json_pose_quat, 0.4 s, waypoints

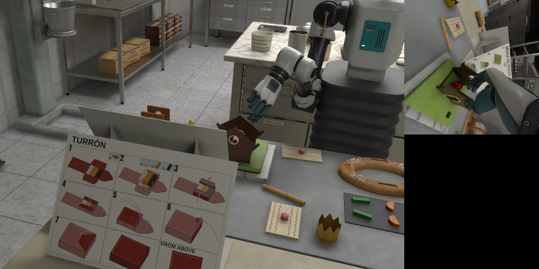R 440 -326 162, 4 -52 -85, 99 14 -4, 22, tips 15 28 124, 23 65 126, 6 66 125, -10 40 66, -21 39 60. Base. Camera 1674 -39 730, -83 -31 -46, -38 92 5
{"arm": {"position": [0.440, -0.326, 0.162], "rotation": [0.192, 0.627, 0.731, -0.191], "gripper": 0.022, "thumb": [0.015, 0.028, 0.124], "index": [0.023, 0.065, 0.126], "middle": [0.006, 0.066, 0.125], "ring": [-0.010, 0.040, 0.066], "little": [-0.021, 0.039, 0.060]}, "base": [0.000, 0.000, 0.000]}

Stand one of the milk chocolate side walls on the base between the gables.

{"arm": {"position": [0.502, -0.418, 0.233], "rotation": [0.178, 0.541, 0.794, -0.211], "gripper": 0.024, "index": [0.024, 0.065, 0.125], "little": [-0.021, 0.039, 0.059]}}
